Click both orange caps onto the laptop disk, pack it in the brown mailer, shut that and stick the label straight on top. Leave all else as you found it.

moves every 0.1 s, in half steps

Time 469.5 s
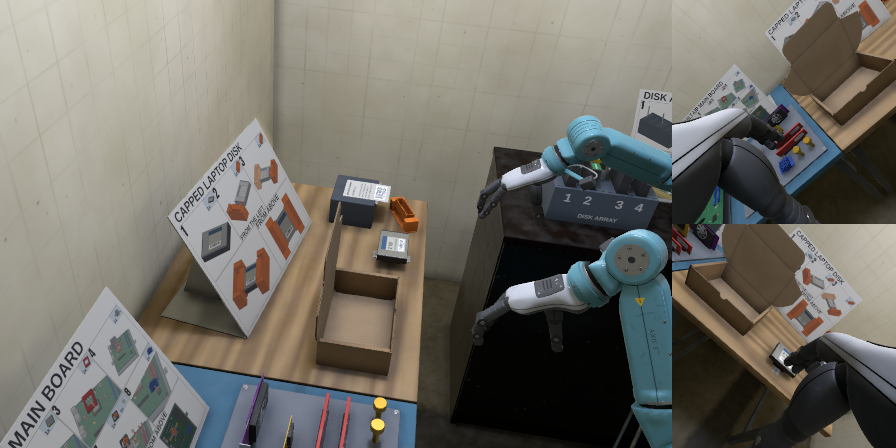C536 R607686516500600500401500514096t515488623i521606624m504606625e700658515 L584671413500600500599500486096t515512623i521394624m504394625e629672360

hold
R489492503t500506501i500494501m500494500 L493494490506500500500e492500488
R471478511t500511501i500489501m500488500 L482486478511498500500e482498470
R448460517t500511501i500488501m500488500 L467476462521496498500e473494450
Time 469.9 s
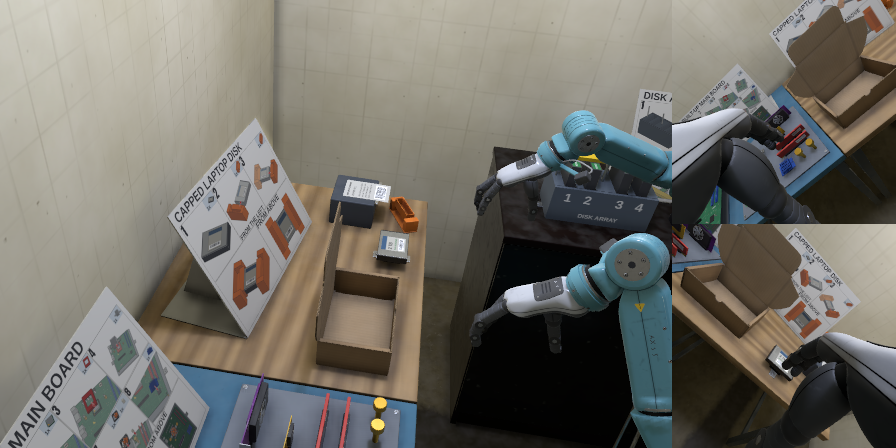C536 R603683517500600500401500515086t515496624i521597626m504598625e697657516 L581669410500600506599501487096t515512623i521394624m504394625e628671357

R430448522t500512500i500488500m500488500 L456466448530496497500e469492433
R419440526t500512500i500489500m500488500 L451462438534496499500e472490422
R418438527t500512500i500489500m500488500 L450460437534496499500e476488417
R419438528t500511500i500494500m500496500 L451460438535496497500e480484416
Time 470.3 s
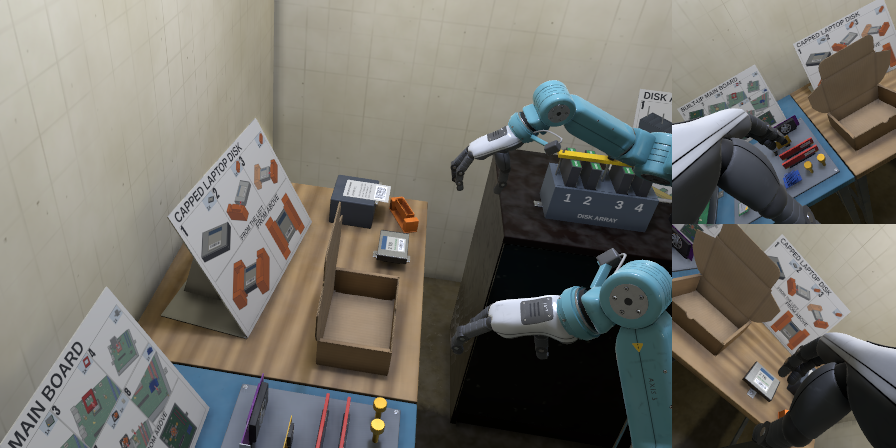C536 R586671523501600500401501515058t515510624i521583626m504584625e679650523 L571661398501595530599502490096t515512623i521394624m504394625e622669342

R418438527t500501500i500499500m500499500 L452462440535496497500e487486423
R416436526t500504500i500497500m500498500 L451462438535496497500e498492443
R417436524t501515498i500488499m500492499 L450462440534496496500e504496463
R430444522t500501500i500499500m500498500 L451464441532496497500
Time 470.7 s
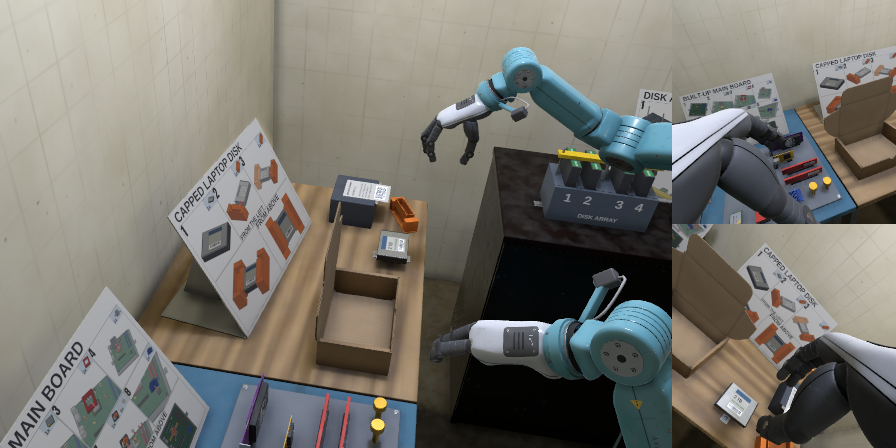C536 R569658528501600500401501514042t516520624i521576625m504579625e659643523 L560652386503585553600501493096t515512623i521394624m504394625e620667329

R448458517t500496500 L452464440534496499500
R469476510 L452464440534496499500
R487490505 L450464440535494497500
L457470449530494497500
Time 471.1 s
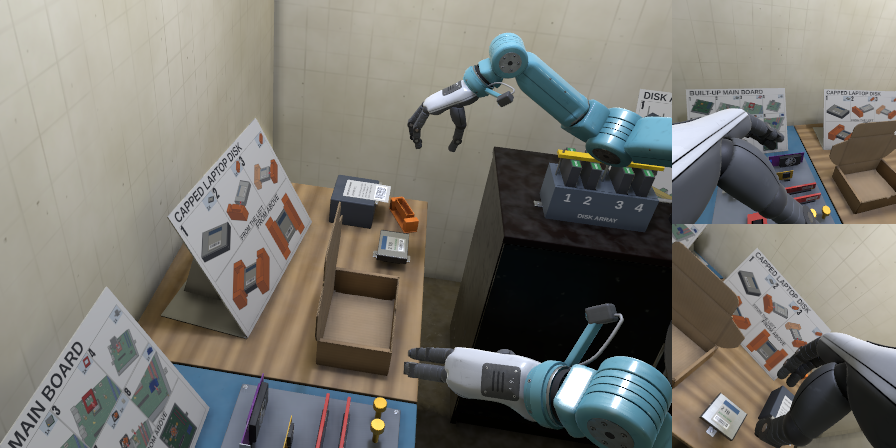C536 R564653530501600500401501514053t515513624i521581626m504581625e650639521 L550644374502569573600501497096t515512623i521394624m504394625e620666325

L469478463521496498500
L482486478511498500500
hold
hold
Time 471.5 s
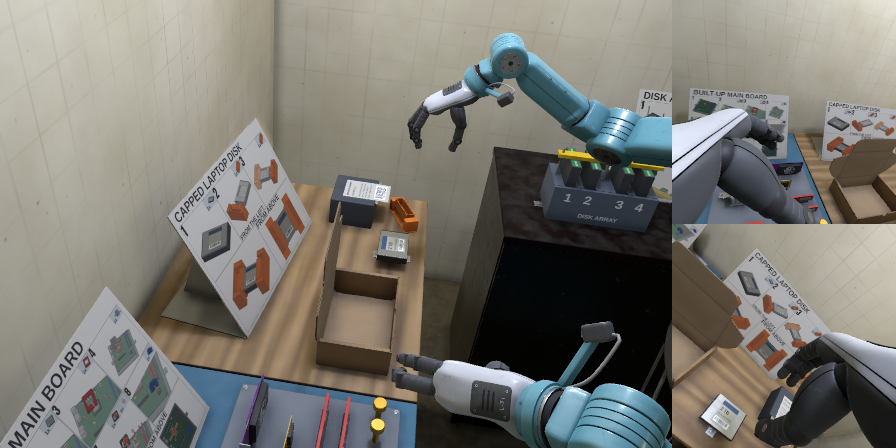C536 R564653530500600500401500514054t515512624i521581626m504581625e650639521 L547641371501563578600501498096t515512623i521394624m504394625e619665324

hold
hold
B500499500
B503495502
B508487505
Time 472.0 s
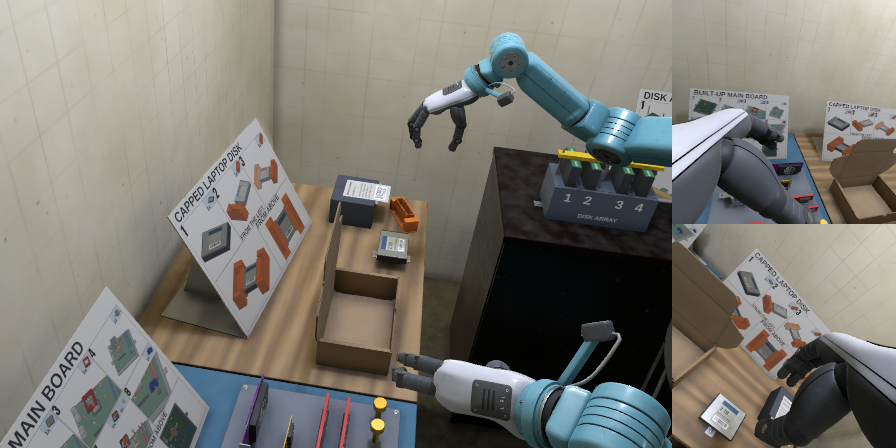C536 R563653530500600500401500514054t515512624i521581626m504581625e650639522 L547641371501563578600501498096t515512623i521394624m504394625e619665325

B514477508
L497502506500500500500 B520468510
B524461513
L497500503 B528456515
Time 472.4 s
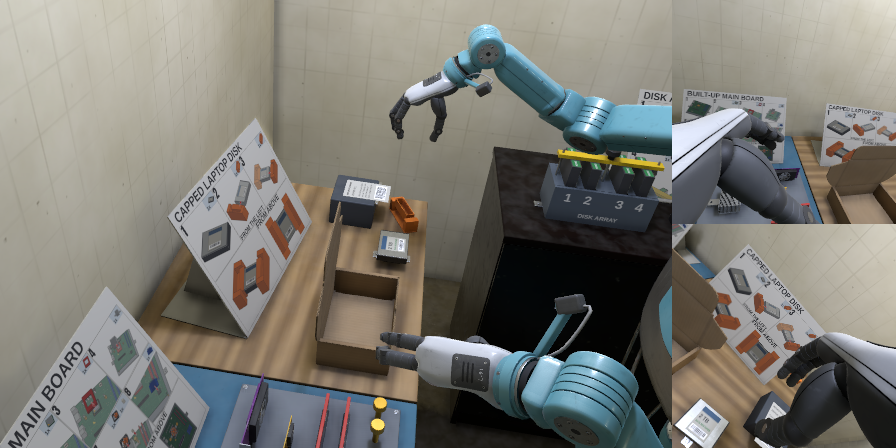C536 R553653541500600500401500511054t515512624i521581626m504581625e640639535 L541641381498563578600501501096t515512623i521394624m504394625e615665337

B531451517
B533447518
B535445519
B535445519
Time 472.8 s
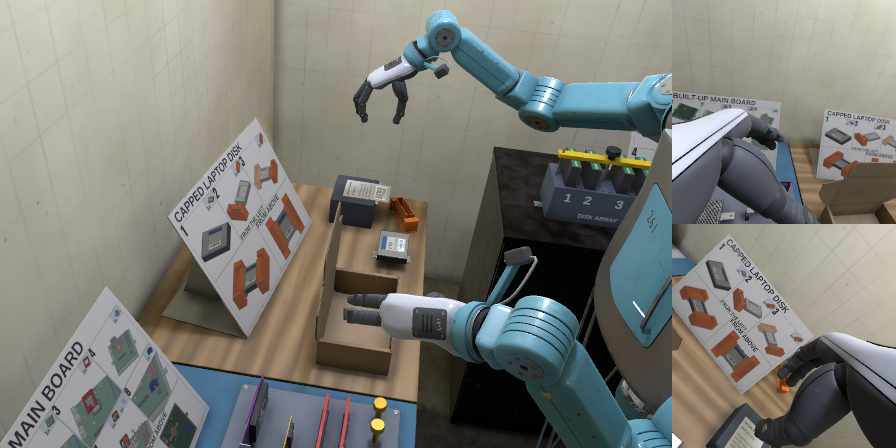C536 R534653559500600500400500506054t515512624i521581626m504581625e621639557 L531641398494563577600501507096t515512623i521394624m504394625e607665358

B534446519
B533448518
B531451517
B527456515
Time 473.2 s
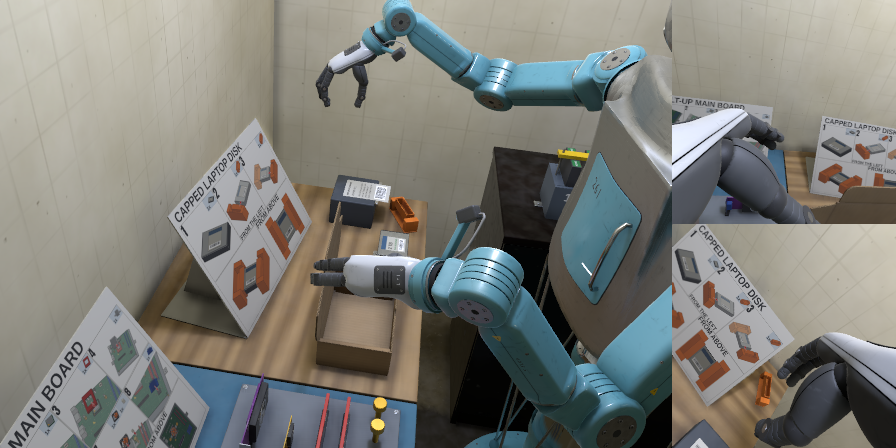C536 R513654575500600500400500500054t515512624i521581626m504581625e601639578 L520641415490563577599501512096t515512623i521394624m504394625e598665379

B523463513
B519470510
B514478507
B508487505
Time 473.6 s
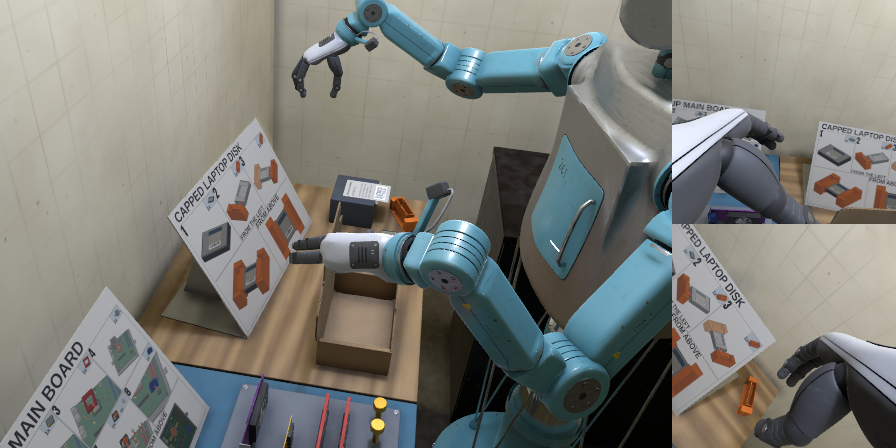C536 R501654584500600500400500497054t515512624i521581626m504581625e588639590 L512641425487563576599501516096t515512623i521394624m504394625e592665391

hold
hold
hold
hold
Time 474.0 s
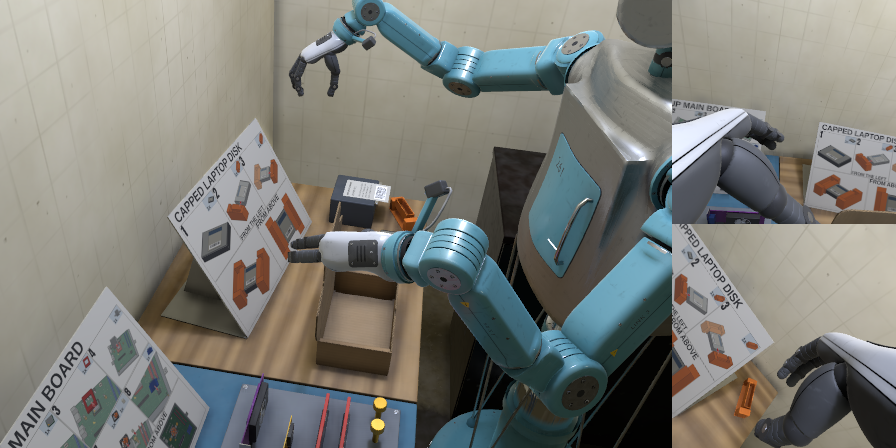C536 R500653584500600500400500496054t515512624i521581626m504581625e587639591 L512641424487563577599501516096t515512623i521394624m504394625e592665392

hold
hold
R501498499 L501500499
hold
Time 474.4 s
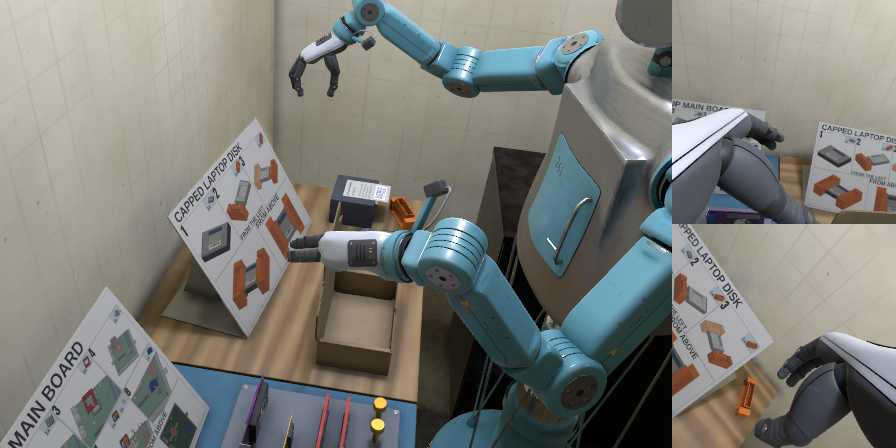C536 R500653584500600500400500496054t515512624i521581626m504581625e587639591 L512641425487563577599501516096t515512623i521394624m504394625e592665392

hold
hold
R500504500 L500504500
R500512500e500514500 L500512500e503510491
R500526500e497526500 L500526500e501524484
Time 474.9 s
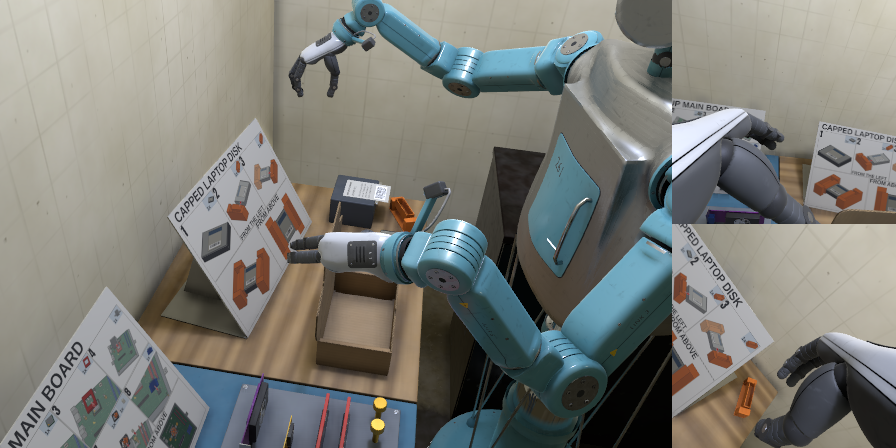C536 R500654585500600500400500496054t515512624i521581626m504581625e587640591 L512642425487563576599501516096t515512623i521394624m504394625e592666391

R499538499e496540502 L499538499e499536483
R497546500e497546503 L497546500e501542484
R500556500e500550503 L499554501e505546486
R500554500e502548504 L500554500e505546488
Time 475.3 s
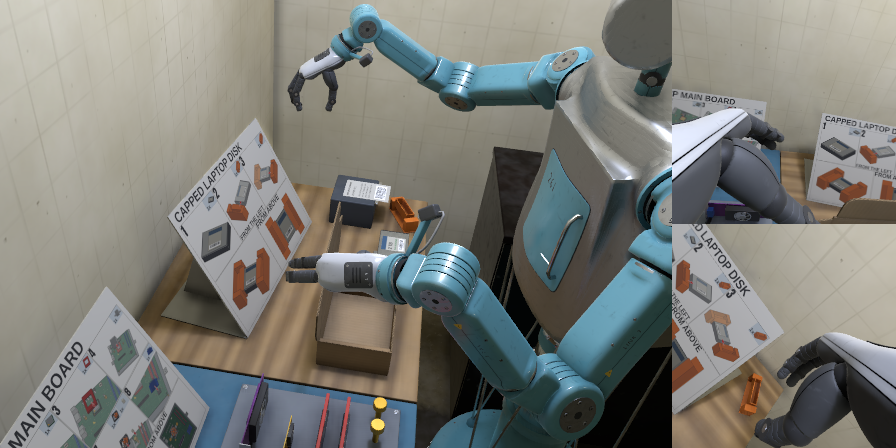C536 R500665585500600500400500496054t515512624i521581626m504581625e587650592 L512652425487563576599501516096t515512623i521394624m504394625e593675388

R500546500e499544504 L500546500e501544490
R500538500e496542504 L500538500e495540490
R500540500e496542504 L500538500e495540490
R500542500e496542504 L500542500e497542489
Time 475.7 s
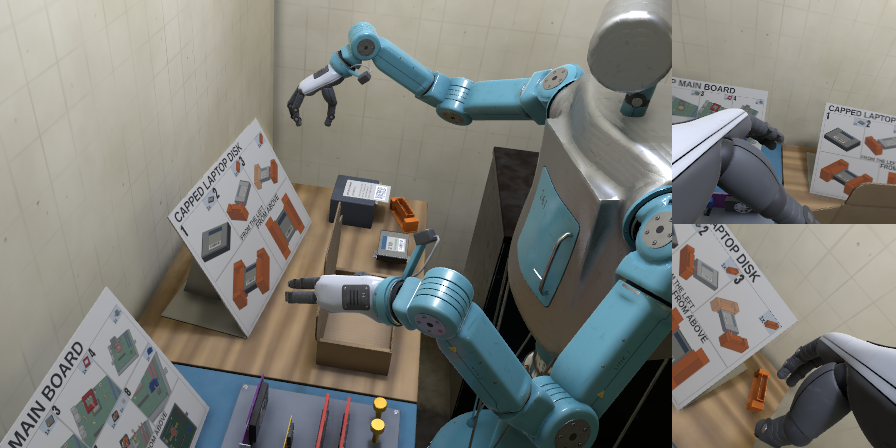C536 R500674584500600500400500496054t515512624i521581626m504581625e587659593 L512662425487563576599501516096t515512623i521394624m504394625e593684386

R500544500e496544504 L500544500501500499500e497544489
R500544500e496544504 L500544500e497544489
R500544500e496544504 L499544499e497542489
R500542500e496542504 L500542500e497542489
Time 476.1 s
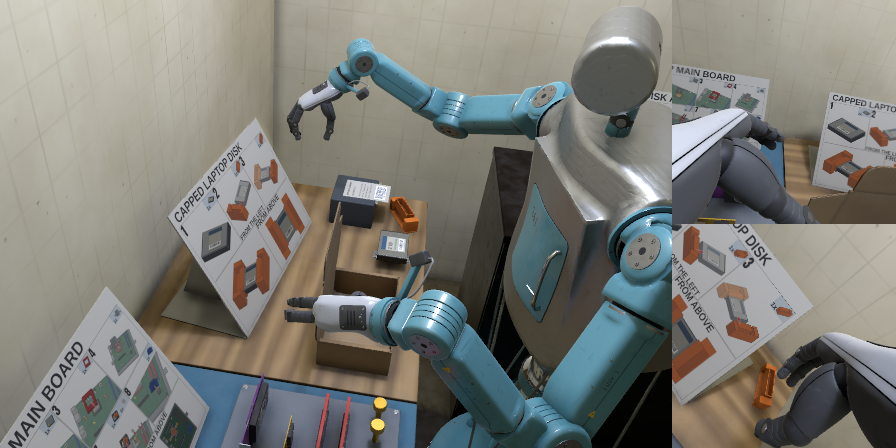C536 R500683584500600500400500496054t515512624i521581626m504581625e586669594 L512671425487563577599500516096t515512623i521394624m504394625e593693384

R500540500e495542506 L500540500e495542490
R500540500e496542507 L500540500e497542489
R501540501e496542507 L500540500e495542487
R500540500e496542507 L500542500e497542486
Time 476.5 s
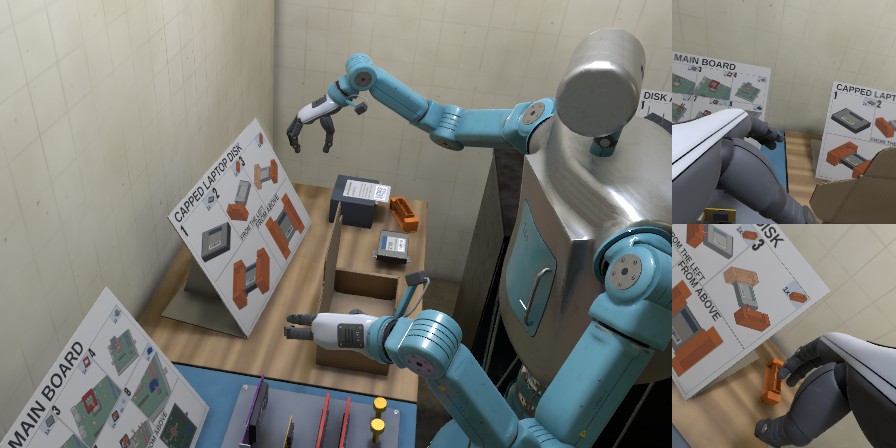C536 R500692585500600500400500496054t515512624i521581626m504581625e586678595 L512680425487563577599500516096t515512623i521394624m504394625e592702381

R500540500e496542507 L500540500e497540483
R500534500e496538507 L503534500e495536482
R503522500e495530509 L503522500499500501500e491528481
R503510500 Le495512482
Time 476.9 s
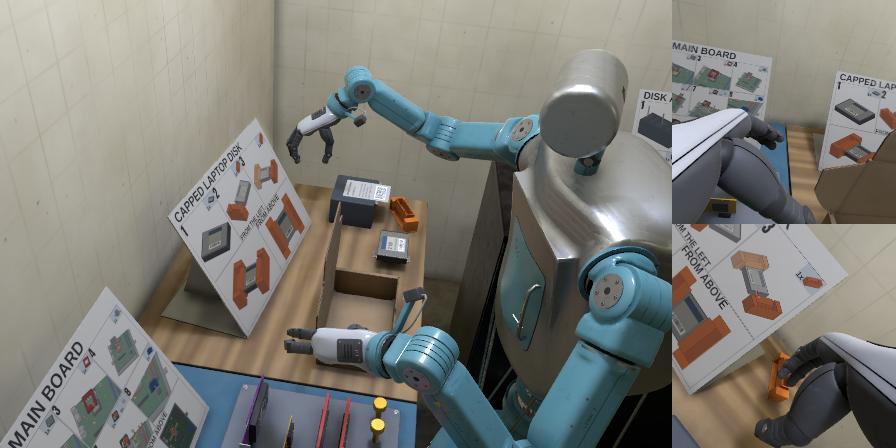C536 R500699585500600500400500496054t515512624i521581626m504581625e585686597 L512687425487563577599500516096t515512623i521394624m504394625e591710377

hold
hold
hold
L500504500
